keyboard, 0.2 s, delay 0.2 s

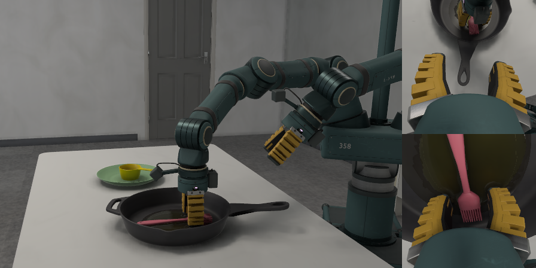R -13 392 925, 0 100 0, -20 0 98, 52. L 165 233 906, -64 76 3, 5 0 100, 61. Camera 413, 0 21 98, 100 -2 0

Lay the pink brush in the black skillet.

R> r14 x1 L> x1
